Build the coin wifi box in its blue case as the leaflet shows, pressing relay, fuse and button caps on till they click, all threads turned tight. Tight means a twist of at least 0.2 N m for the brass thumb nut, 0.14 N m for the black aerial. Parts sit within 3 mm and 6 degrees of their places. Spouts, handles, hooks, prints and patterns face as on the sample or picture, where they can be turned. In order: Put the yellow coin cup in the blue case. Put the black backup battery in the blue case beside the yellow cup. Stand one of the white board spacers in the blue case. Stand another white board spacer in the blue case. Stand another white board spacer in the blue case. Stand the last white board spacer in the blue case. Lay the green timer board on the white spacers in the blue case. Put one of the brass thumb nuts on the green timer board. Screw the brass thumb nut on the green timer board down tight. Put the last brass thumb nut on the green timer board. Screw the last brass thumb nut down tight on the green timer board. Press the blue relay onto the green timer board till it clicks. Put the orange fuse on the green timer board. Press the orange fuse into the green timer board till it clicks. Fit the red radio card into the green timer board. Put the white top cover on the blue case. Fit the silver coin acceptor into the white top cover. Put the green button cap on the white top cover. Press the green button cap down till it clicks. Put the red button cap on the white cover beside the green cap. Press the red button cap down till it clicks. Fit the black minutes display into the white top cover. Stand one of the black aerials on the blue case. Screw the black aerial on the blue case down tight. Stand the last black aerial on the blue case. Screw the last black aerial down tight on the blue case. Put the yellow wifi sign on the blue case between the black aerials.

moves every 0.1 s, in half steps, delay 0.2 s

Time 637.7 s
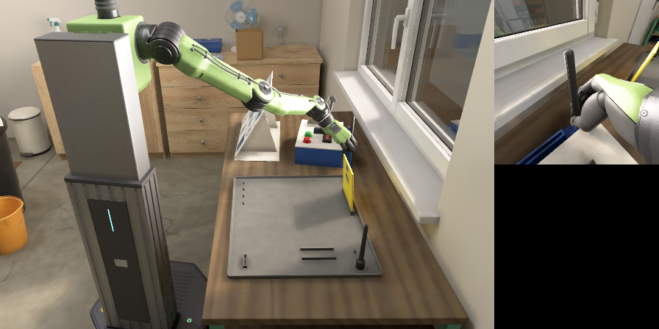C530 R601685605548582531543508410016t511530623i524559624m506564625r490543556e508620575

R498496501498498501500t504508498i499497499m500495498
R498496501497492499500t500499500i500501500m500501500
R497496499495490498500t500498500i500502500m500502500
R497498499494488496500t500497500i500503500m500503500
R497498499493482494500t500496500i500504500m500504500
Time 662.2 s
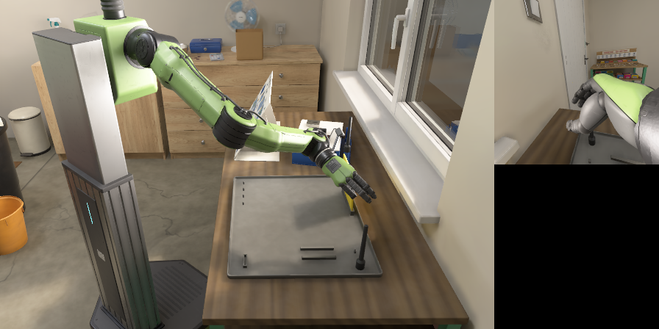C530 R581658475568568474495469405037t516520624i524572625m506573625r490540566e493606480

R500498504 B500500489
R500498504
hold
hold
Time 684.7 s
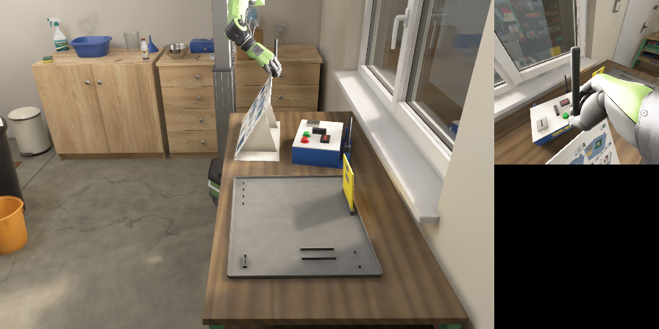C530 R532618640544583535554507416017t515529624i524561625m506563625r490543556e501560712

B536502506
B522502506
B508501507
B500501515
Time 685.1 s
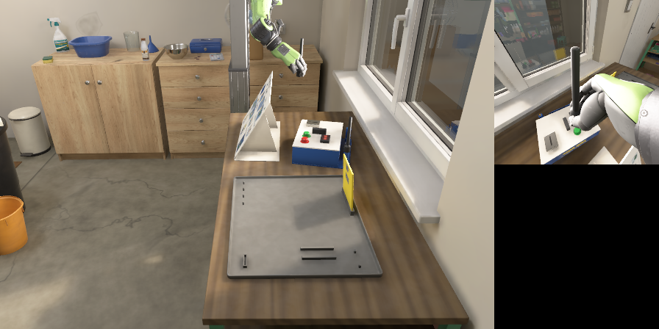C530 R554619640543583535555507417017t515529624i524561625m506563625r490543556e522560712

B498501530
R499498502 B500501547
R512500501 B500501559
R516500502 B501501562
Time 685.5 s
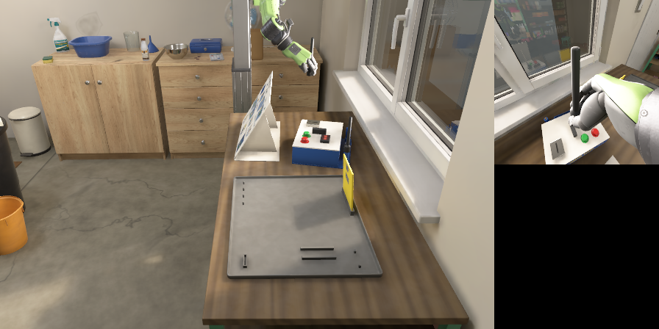C530 R565618642542583537559506420017t515529624i524561625m506563625r490543556e531560712

Ri498494498m500493498 B501501555
B501501541
R490498501 B500501522
R490498498
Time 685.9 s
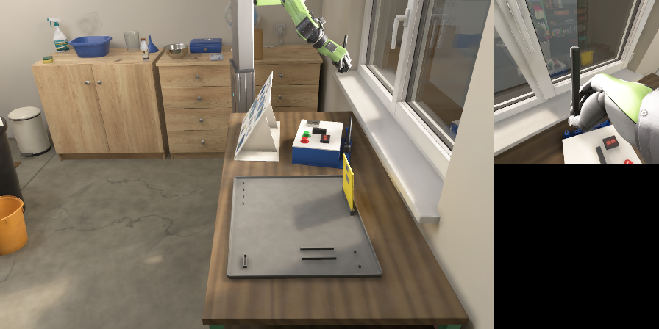C530 R600619653534583544572507431017t515529624i524561625m506563625r490543556e552560716

Rt501515496m500492497
R499500499t501514496m500493497
hold
hold
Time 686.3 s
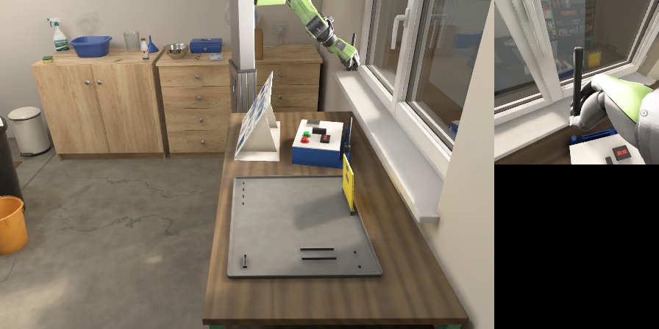C530 R605618656533583545575507434018t515529624i523561625m506563625r490543556e557560718

hold
hold
R500498500 B500500500
R503488497
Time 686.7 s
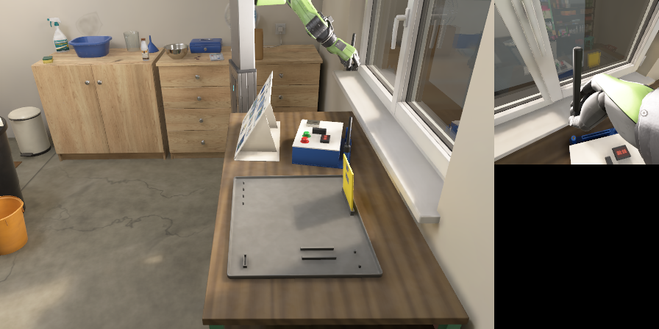C530 R605618656533583545575507434018t515529624i523561625m506563625r490543556e557560718

R509484495500504500500
R513514491500514500500
R516552488497522500500
R513582488496528498500
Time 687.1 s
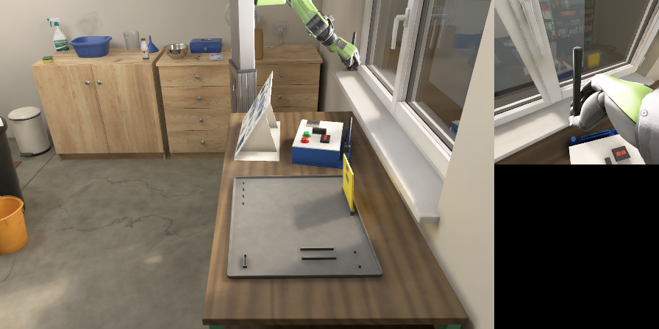C530 R606617656533583545574507433018t515529624i523561625m506563625r490543556e557559718

R513594491493530498500t501517495i499492497m499491496
R511600498493532498500t502519494i499491497m499490496
R510598505490532498500t502520494
R506598513490532498500
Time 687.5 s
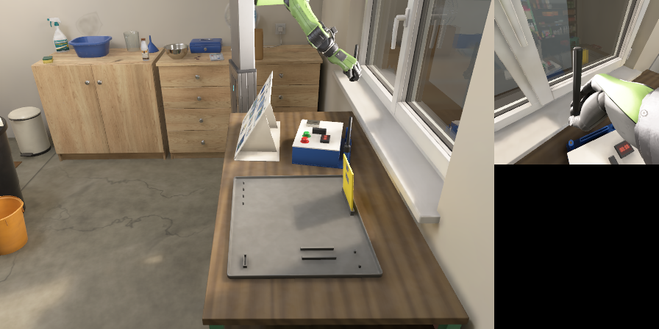C530 R609631653541584536560504420017t515529624i523561625m506563625r490543556e554564718

R506596519492530500500
R504586523492526500500
R504574523493520498500
R504556520494514500500t501513496i499495498m500493497
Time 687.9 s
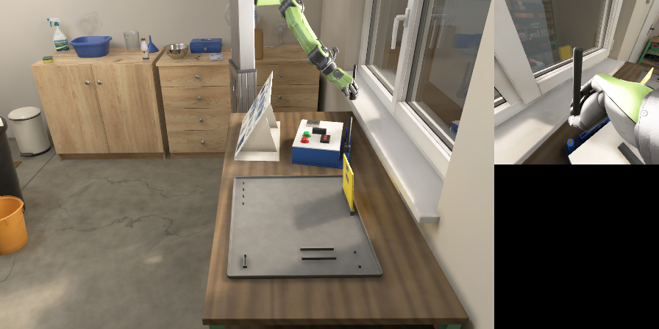C530 R611652655549585521541499409017t515530624i524560625m506563625r490543556e549573721

R505540514496508498500
R502522509
hold
R500498500499500501500
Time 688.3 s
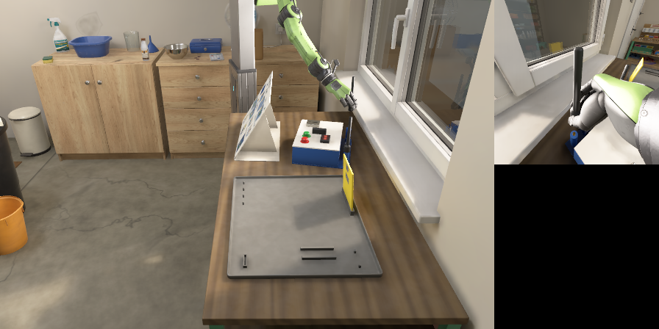C530 R613665659551585512531495405017t515529624i524561625m506563625r490543556e549583726

hold
hold
hold
hold
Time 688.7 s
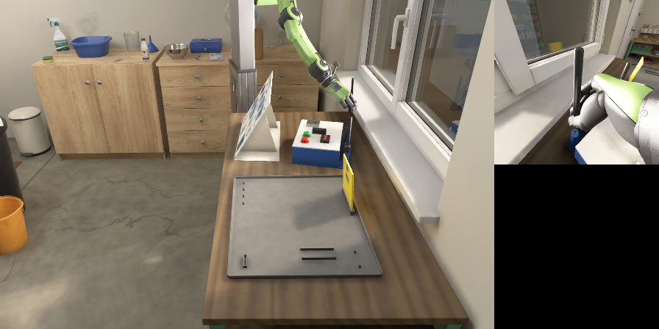C530 R613666659551585511531494405017t515529624i524561625m506563625r490543556e550584726

R499504501
R499516501e500518500
R500534500e501534501
R501548499e501550501
R501552499e504554504
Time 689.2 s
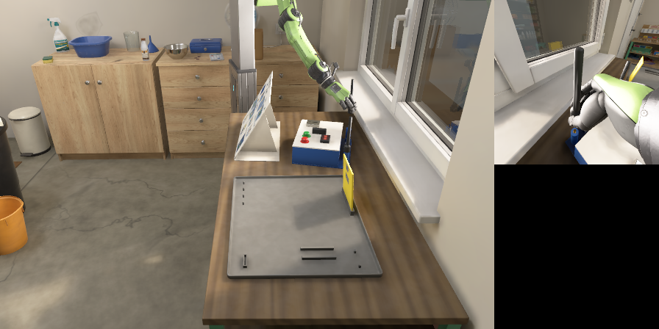C530 R612668659551585511531494405017t515529624i524561625m506563625r490543556e550585727

R501550499e503550503
R500542500e497540497
R500526500e495524494
hold
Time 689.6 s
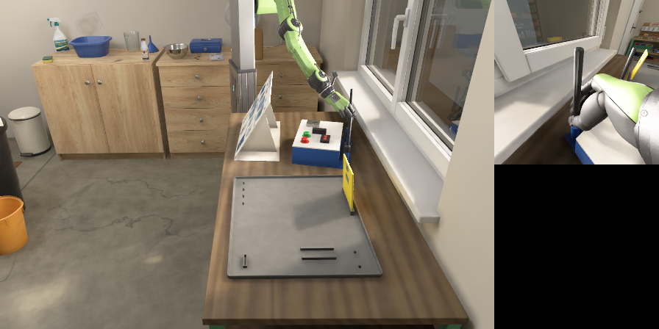C530 R613679659552585511531494405017t515529624i524561625m506563625r490543556e550596727

R500498500
Rt500513496
hold
R499500501
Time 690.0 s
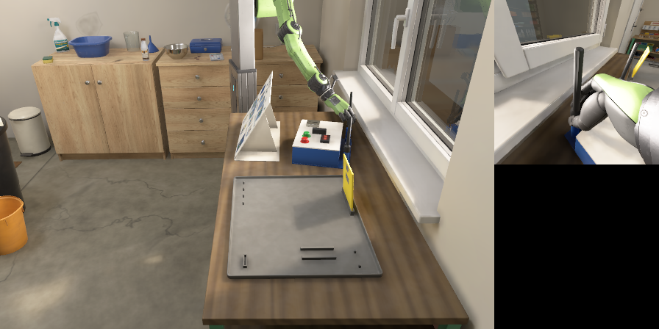C530 R613681659551585511531494405017t515529624i524561625m506563625r490543556e550599726

hold
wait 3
R501502504500498500500
R502506506499496499500
R502508506499500499500
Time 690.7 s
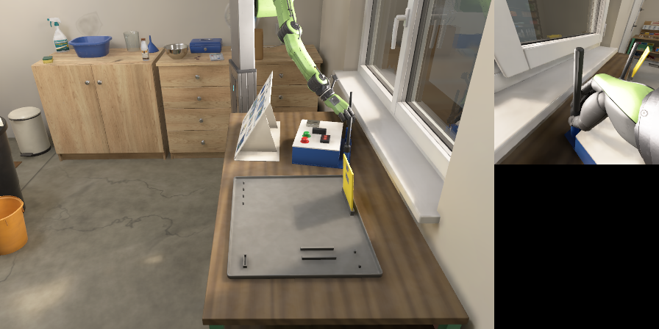C530 R613681659551585511531494405017t515529624i524561625m506563625r490543556e549599726

R501508504
R500508503500504500500
R499510501500506500500
hold
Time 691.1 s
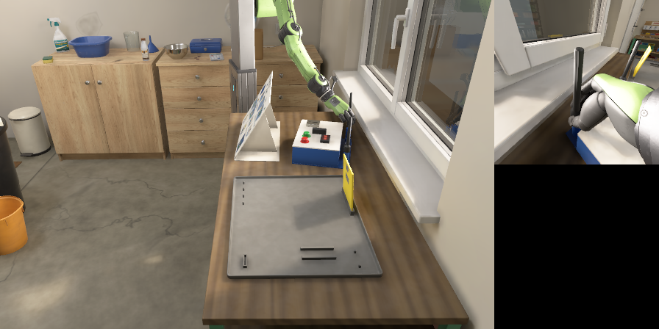C530 R613683660552585511531494405017t515529624i524561625m506563625r490543556e550600727

hold
Rt499516496i499493498
Rt500518495i499492498m500492497
Rt500520494i498491497m500491497
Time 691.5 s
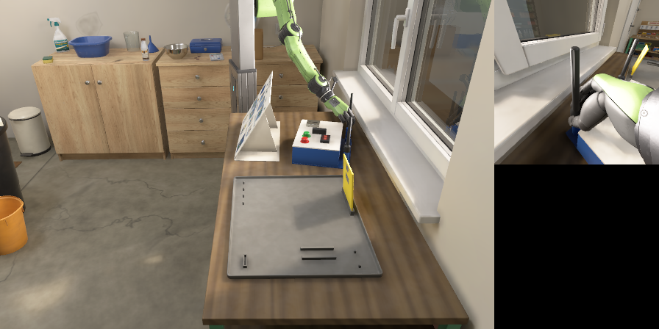C530 R613683660552585510529493404017t515529624i524561625m506563624r490543556e550601728

hold
hold
Rm500490496
hold
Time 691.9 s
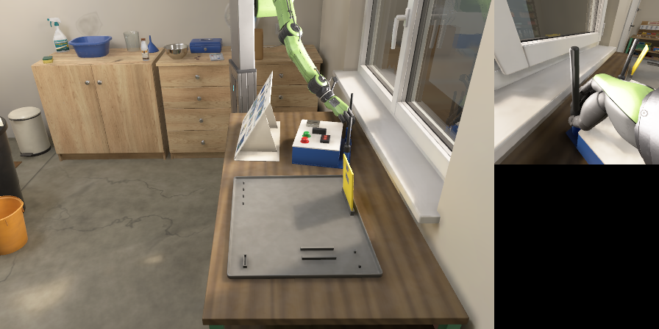C530 R613683660552585510529493404017t515530624i523560625m506563624r490543556e550601728

hold
R499504496499496493500
R497504497499494487500
R499506501499496490500
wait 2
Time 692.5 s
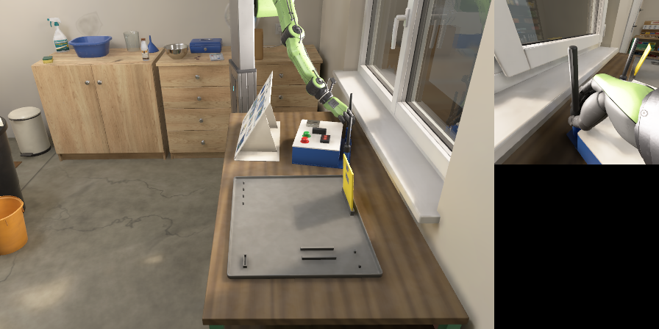C530 R613683660556582511531492405017t515530624i523560625m506563624r490543556e554604730

hold
hold
R500500500500496500500
R500496500500494500500
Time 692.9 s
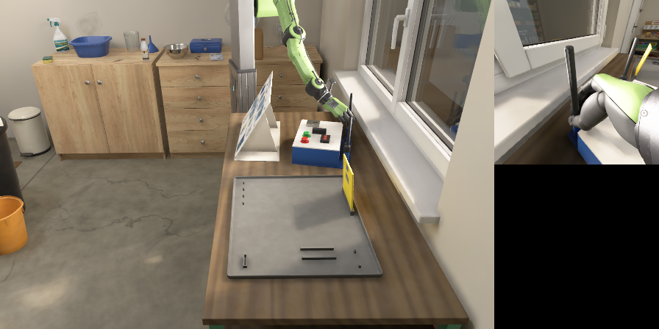C530 R613683660557581511531491405017t515530624i523560625m506563624r490543556e555605731

R499494499
R499494499500498500500
hold
hold
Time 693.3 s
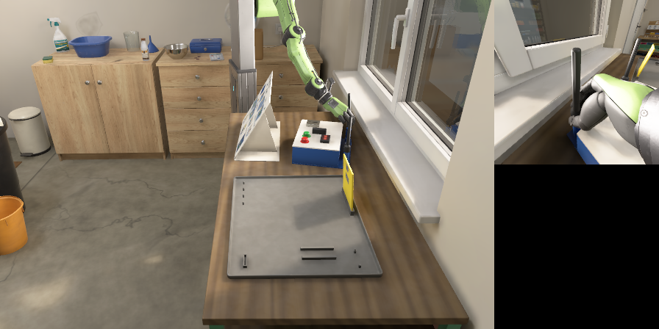C530 R613683660556582513534491406017t514530624i523560625m506563625r490543556e555604730

hold
hold
hold
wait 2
R500498500501504501500
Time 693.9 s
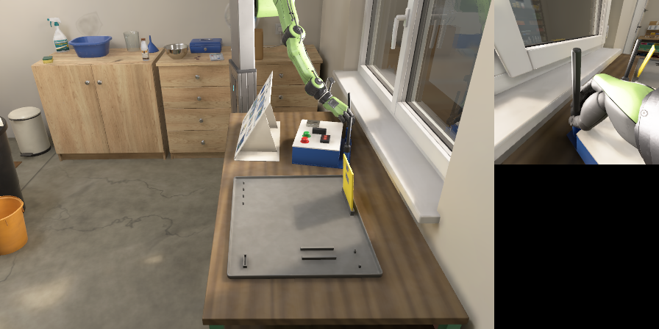C530 R613682660556582513534491406017t514530624i523560625m506563625r490543556e554604730

R500498497503508503500
R501498499505512503500
R501500501507512505500
R501500504505512503500
R500500506504510504500
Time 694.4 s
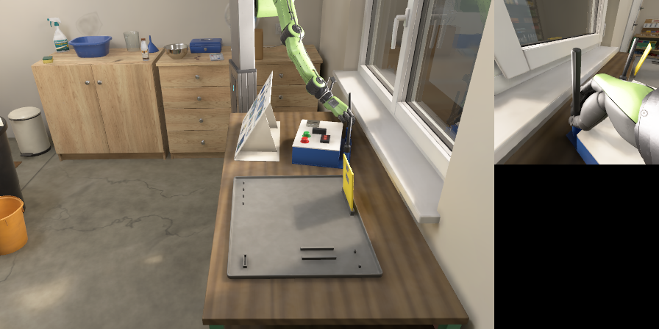C530 R613682659556582512530494405017t514530624i523560625m506563625r490543556e552602729

R498500504503506503500
hold
hold
hold
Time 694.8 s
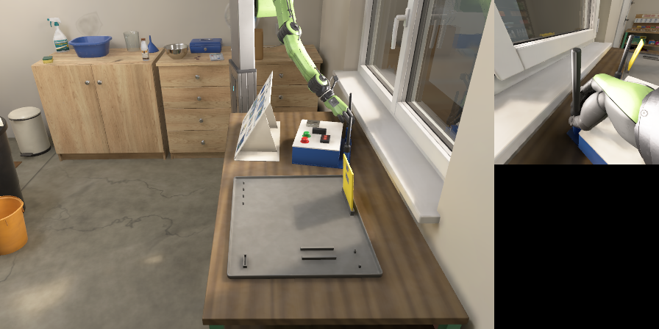C530 R613683660554583511523498403017t514530624i523560625m506563625r490543556e549599727

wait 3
R501502501500510500500
R501504501501518501500
R500504503501516501500
R500504503500512500500
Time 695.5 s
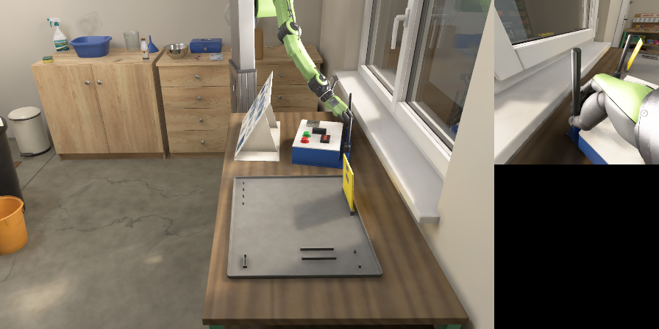C530 R613683660554583510520498402017t514530624i523560625m506563625r490543556e549599727

R501504501500508500500
R501506501500506500500
hold
Rt503520493i499492497
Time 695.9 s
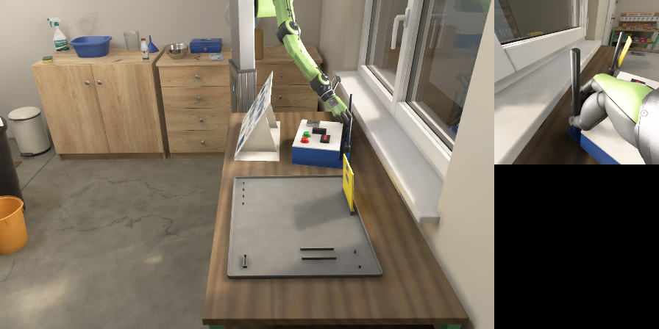C530 R613684660555584505511498401017t514530624i523560625m506563625r490543556e548599726

hold
hold
R500502503501502499500
R500504503501504499500
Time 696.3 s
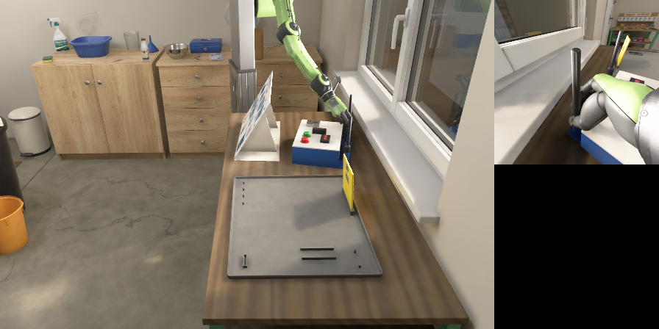C530 R613684660555584504509498400016t514530624i524560625m506564625r490543556e548599727

R501502501500504500500
R501500501t502518494
hold
hold
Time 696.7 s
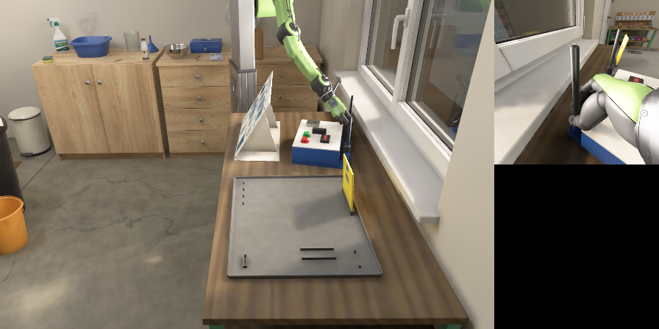C530 R613685660555583503507499400016t515531624i524561625m506564625r490543556e548600727

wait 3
R500500500t501509498i499495499m500494498
R500498500501500499500t500499500i500499500m500499500
Rt500499500i500501500m500501500
R500500500t500498500i500503500m500503500
R497500500t500497500i500504500m500504500
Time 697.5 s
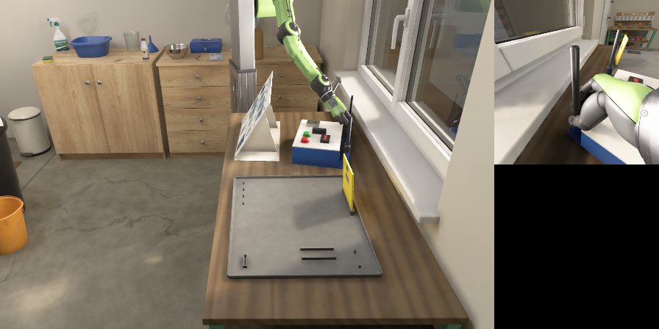C530 R613685660555583503507499400018t515530624i524562625m506565625r490543556e548600727

R496498498501500499500t500497500
Ri500503500m500501500r500499502
R499498499t500498500i500503500r500498506
Rr500497507
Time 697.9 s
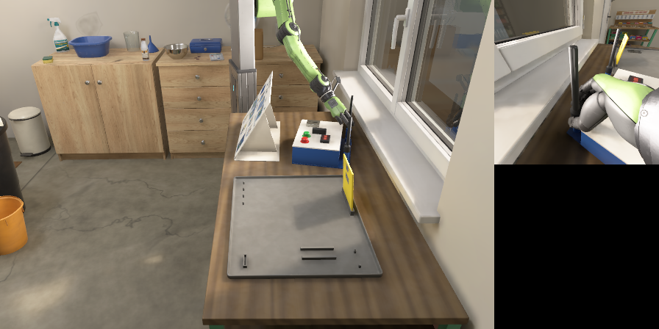C530 R612685660556583504507500400025t514527624i524566625m506569625r490543556e548600727

Rr500498506
Ri499501500r500499504
Rt501499501r500500503
hold
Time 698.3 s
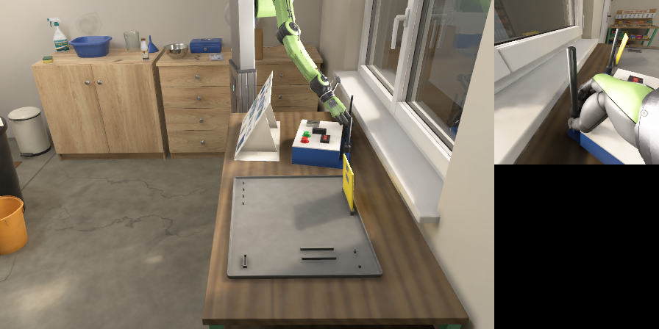C530 R612684659556583504507500400028t514525624i524568625m506569625r490540563e548600727

hold
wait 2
R491494505503500503500t500504499i500499500m500499500
R481490506504500504500t500509498i500497499m500497499r500500498
R484496491500502500500t500503500i500499500m500499500r500499500
